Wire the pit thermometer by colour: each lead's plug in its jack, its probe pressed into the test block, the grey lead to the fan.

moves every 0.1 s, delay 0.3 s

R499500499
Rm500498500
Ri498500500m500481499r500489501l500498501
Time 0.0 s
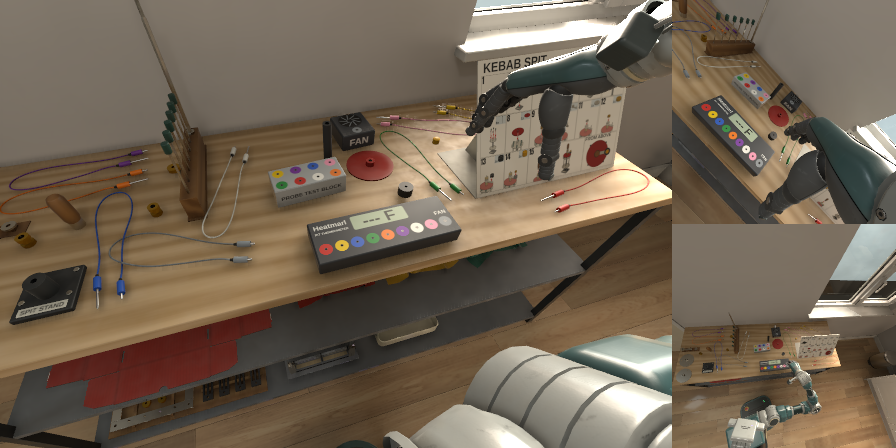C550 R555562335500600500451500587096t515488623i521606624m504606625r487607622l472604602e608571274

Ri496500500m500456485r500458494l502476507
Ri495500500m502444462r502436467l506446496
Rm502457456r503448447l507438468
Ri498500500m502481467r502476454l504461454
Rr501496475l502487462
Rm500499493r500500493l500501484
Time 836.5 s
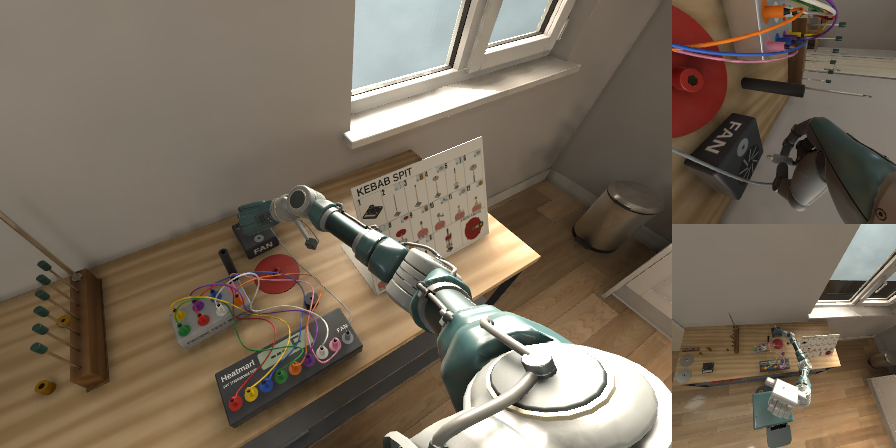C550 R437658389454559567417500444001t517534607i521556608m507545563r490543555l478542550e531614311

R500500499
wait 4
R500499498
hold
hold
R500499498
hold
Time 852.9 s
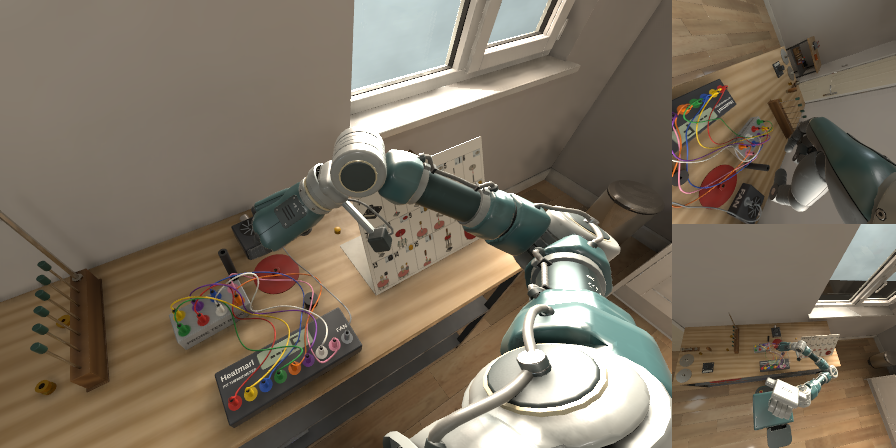C550 R470606330473588540418501443015t517526607i517568608m506544574r490540566l479539559e576589312

done
